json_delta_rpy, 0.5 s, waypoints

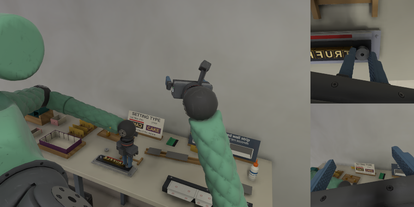R 618 -67 592, 64 77 -7, 76 -64 -5, 110. L 603 243 52, 1 -1 -100, 14 -99 1, 26. Camera 24 -533 859, 63 65 -43, 73 -68 4

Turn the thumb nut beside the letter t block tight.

{"right": {"position": {"x": 0.0, "y": 0.6, "z": 0.1}, "rotation": {"roll": 0.1, "pitch": -0.1, "yaw": 0.0}}, "left": {"position": {"x": 0.4, "y": -0.1, "z": 0.5}, "rotation": {"roll": 0.5, "pitch": -0.1, "yaw": -58.3}, "grip": 0.00}}
